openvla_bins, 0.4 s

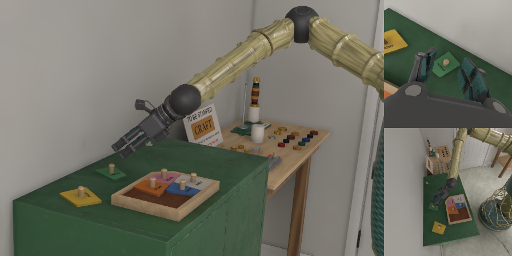R -195 53 1732, -76 57 31, 20 -25 95, 60. Base. Camera 1512, 6 -96 -26

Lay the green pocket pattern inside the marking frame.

98 156 142 128 128 128 89 128 128 128
